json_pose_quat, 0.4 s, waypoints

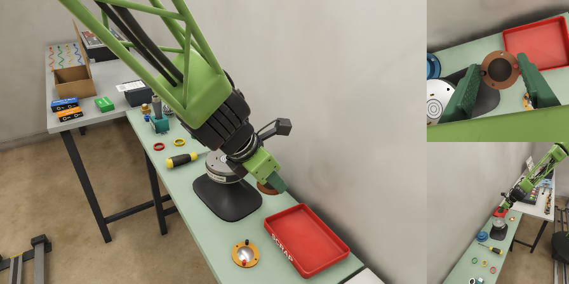R 948 -228 132, 44 -38 -82, -65 -76 0, 56. Base. Camera 504 -286 530, 75 33 -57, 39 -92 -2
{"arm": {"position": [0.948, -0.228, 0.132], "rotation": [0.105, 0.893, -0.331, 0.285], "gripper": 0.056}, "base": [0.000, 0.000, 0.000]}

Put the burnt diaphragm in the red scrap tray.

{"arm": {"position": [0.914, -0.309, 0.091], "rotation": [0.118, 0.878, -0.371, 0.279], "gripper": 0.052}}
